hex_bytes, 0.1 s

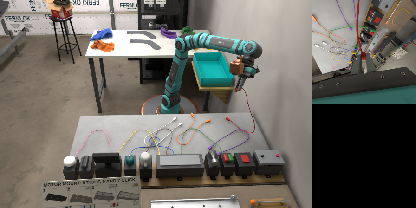R 466 824 1115, -34 75 -57, 58 -31 -75, 13. Camera 1209, 1 65 76, 100 -1 0

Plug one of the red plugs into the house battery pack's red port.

755874727731855772FFA
